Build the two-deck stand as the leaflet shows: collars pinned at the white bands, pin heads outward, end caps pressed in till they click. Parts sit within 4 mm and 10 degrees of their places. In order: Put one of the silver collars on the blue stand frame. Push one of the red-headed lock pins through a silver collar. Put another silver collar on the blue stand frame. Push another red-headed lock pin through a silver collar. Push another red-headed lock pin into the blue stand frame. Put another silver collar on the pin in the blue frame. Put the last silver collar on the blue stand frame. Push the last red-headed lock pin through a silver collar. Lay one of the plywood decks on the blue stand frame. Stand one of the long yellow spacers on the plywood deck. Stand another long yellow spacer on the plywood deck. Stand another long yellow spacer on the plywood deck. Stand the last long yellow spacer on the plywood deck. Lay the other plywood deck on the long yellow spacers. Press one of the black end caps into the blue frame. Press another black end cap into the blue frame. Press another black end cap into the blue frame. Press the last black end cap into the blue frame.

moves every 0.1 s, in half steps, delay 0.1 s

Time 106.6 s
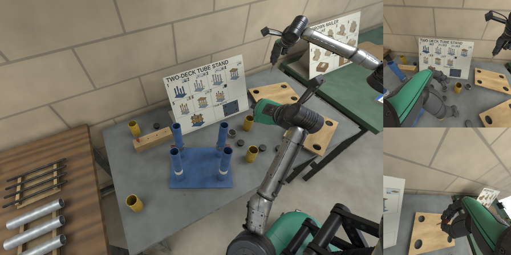C552 R595628447501600499525501597006t515535624i524554626m507557625r490543556l478541552e653593369 L565621360546579539571493430059t515490624i524416625m506416625r490459566l478460559e528625256

L483600566517512493500
L483608554509498496500
L473610541501488502500e522532506
L460608534491478504500e519520513
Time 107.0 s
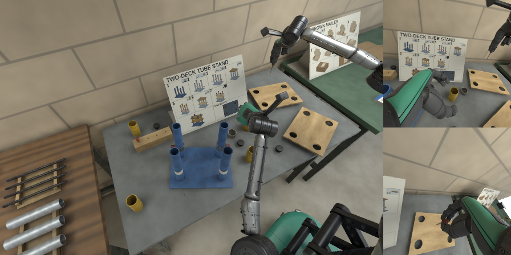C552 R595628447501600499525501597006t515535624i524554626m507557625r490543556l478541552e653593369 L560641375555573541562498421059t515490624i524416625m506416625r490459566l478460559e533635256

L452606529485472506500
L451600525483472507500
L456590522485476506500
L466568517487480507500
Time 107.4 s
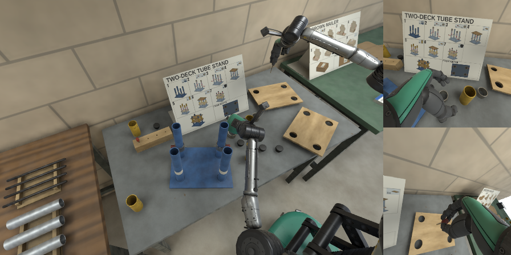C552 R595628447501600499525501597006t515535624i524554626m507557625r490543556l478541552e653593369 L552661381547578543573494432059t515490624i524416625m506416625r490459566l478460559e538639260

L477546512491486504500
L487522507495492504500
hold
L500500500
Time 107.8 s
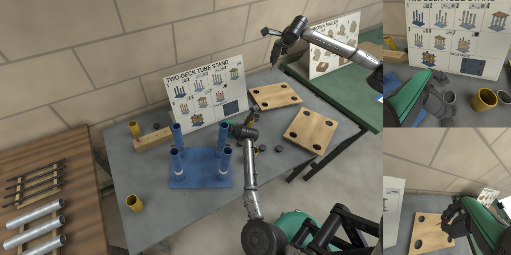C552 R595628447501600499525501597006t515535624i524554626m507557625r490543556l478541552e653593369 L545674385539582541581491442059t515490624i524416625m506416625r490459566l478460559e542640265

hold
hold
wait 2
L501500502
hold
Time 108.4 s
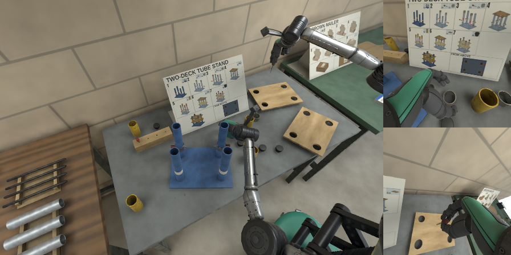C552 R595628447501600499525501597006t515535624i524554626m507557625r490543556l478541552e653593369 L545675385538583541581491442059t515490624i524416625m506416625r490459566l478460559e542640265

hold
hold
L500514500
L498530501502498499500
L498536501
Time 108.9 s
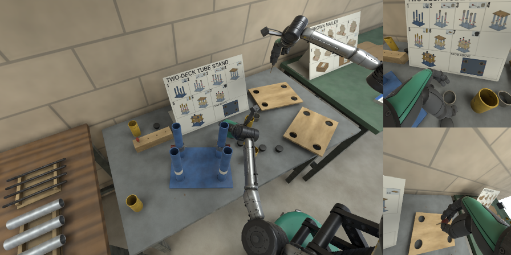C552 R595628447501600499525501597006t515535624i524554626m507557625r490543556l478541552e653593369 L545676385538583541581491443059t515490624i524416625m506416625r490459566l478460559e542641265

L498534501e503504500
L500532500
L499526498
L500516497
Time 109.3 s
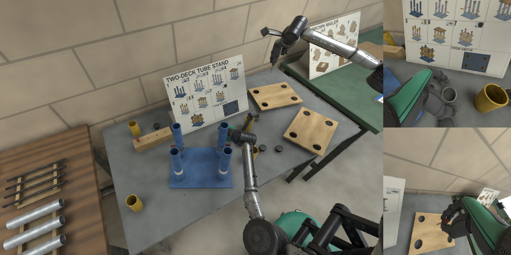C552 R595628447501600499525501597006t515535624i524554626m507557625r490543556l478541552e653594369 L544683386538582542582491443059t515490624i524416625m506416625r490459566l478460559e543642265

hold
hold
hold
Lt500494500i500505500m500505500
Rt501508497
